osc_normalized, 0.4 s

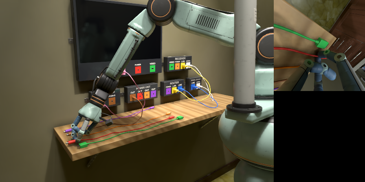R 369 554 817, -4 57 -82, -5 82 57, 14, tips 0 28 102, 8 -1 142, -8 -1 142. Base. Camera -368 763 1171, 81 -54 -22, -56 -83 -1

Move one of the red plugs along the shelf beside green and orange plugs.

[0.000, 0.001, -0.055, 0.000, 0.000, 0.000, 0.80, 0.000, 0.000, 0.000, 0.000, 0.000, 0.000, 0.000, 0.000, 0.000, 0.000, 0.000, 0.000]
